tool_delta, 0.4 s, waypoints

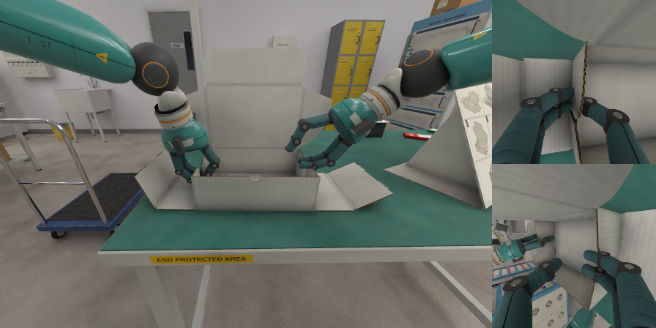R 116 149 358, -74 66 11, 67 74 7, 30, tips 0 -27 146, 12 22 146, -12 19 146. L -103 212 375, 15 95 29, 99 -14 -6, 0, tips 0 9 145, 12 -6 144, -12 -8 146. Base. Head 0 26. Camera 240, 0 43 90, 100 0 0

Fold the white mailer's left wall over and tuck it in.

R497511510501499500521t500500500i500512502m500532502 L497498509500498500516t500512500i500488502m500487500 B500500500
